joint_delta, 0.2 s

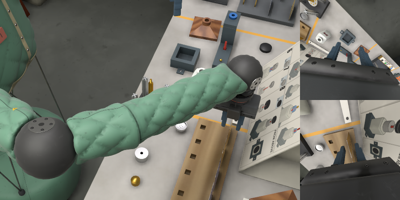R joints 108 26 -110 84 -73 80 -35, 887 -73 887, 0 0 -100, 100 -2 0, 30. L joints 114 50 -92 117 -70 97 -86, 643 185 1041, 0 0 -100, -44 90 0, 56. Torso joints 481. Camera 886 -811 1873, -19 59 -78, 95 31 0

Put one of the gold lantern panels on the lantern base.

R500499500497501501498470
